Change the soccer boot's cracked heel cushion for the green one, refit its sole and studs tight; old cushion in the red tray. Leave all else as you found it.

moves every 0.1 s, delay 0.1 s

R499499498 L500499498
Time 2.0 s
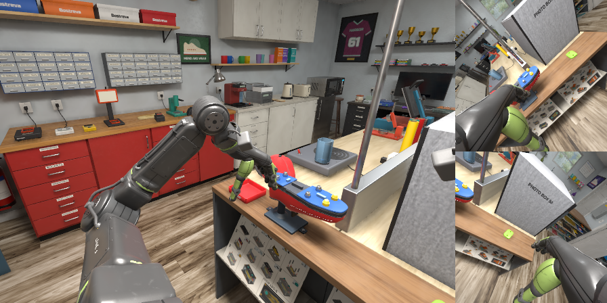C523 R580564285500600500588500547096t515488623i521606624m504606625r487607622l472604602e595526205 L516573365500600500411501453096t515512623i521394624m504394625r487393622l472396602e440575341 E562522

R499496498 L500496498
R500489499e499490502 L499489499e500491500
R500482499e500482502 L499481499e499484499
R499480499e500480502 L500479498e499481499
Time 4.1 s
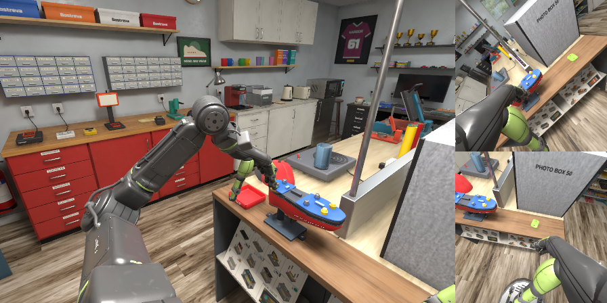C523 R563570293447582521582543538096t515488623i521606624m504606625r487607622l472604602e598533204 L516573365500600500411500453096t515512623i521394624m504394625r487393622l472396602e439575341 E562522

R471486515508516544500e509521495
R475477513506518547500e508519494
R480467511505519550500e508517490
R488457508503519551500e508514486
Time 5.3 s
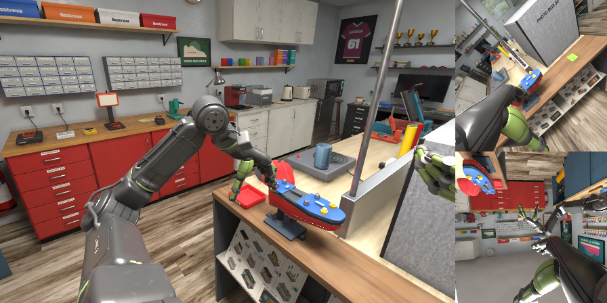C523 R579522307508448585416542534096t515488623i521606624m504606625r487607622l472604602e608552186 L516573365500600500411500453096t515512623i521394624m504394625r487393622l472396602e439575341 E562522

R574511485492520564500
R565520478492520560500
R553523471493519554500e500501476
R541526466493519548500e499499476
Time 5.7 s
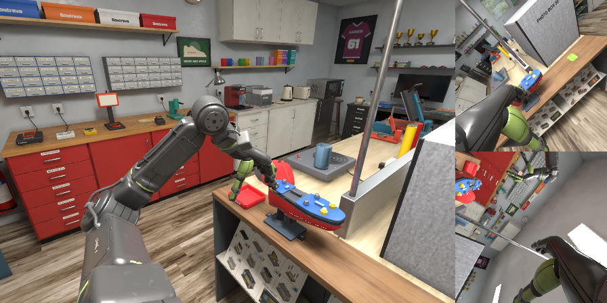C523 R611530301563496577426468559096t515488623i521606624m504606625r487607622l472604602e609555177 L516573366500600500411500453096t515512623i521394624m504394625r487393622l472396602e439575341 E562522

R532531463492518545500e498497474
R524535460491518543500
R516539459490518541500
R507540458489518538500
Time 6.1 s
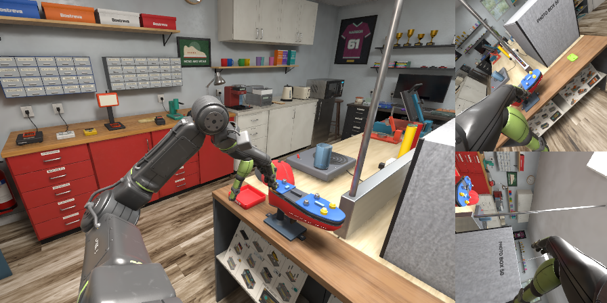C522 R624547284566550556477443579096t515488623i521606624m504606625r487607622l472604602e608554166 L516573366501600500411501453096t515512623i521394624m504394625r487393622l472396602e439575341 E562522

R500538457489518535500
R495535457489517532500e495495481
R490533458489515529500e494493481
R487529460489514526500
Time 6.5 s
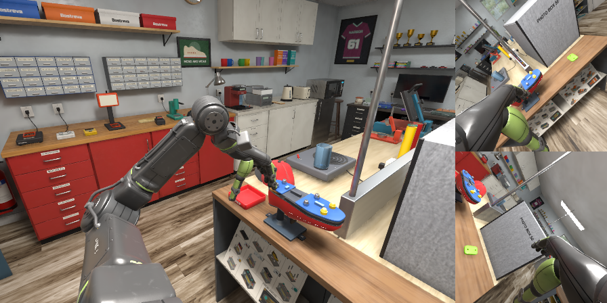C522 R623565265542586530525457587096t515488623i521606624m504606625r487607622l472604602e606553156 L516573366500600500411501453096t515512623i521394624m504394625r487393622l472396602e439575342 E562522

R485524463490513523500
R484520466490511519500
R485517470491510516500
R486513474492508514500
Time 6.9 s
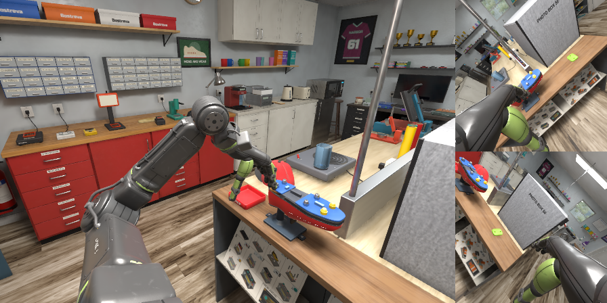C522 R616576249516598511551483584096t515488623i521606624m504606625r487607622l472604602e604552150 L516573366500600500411500453096t515512623i521394624m504394625r487393622l472396602e439575342 E562522

R488509478493506511500
R491506483495505508500
R494504489497503505500
R496502494498501502500
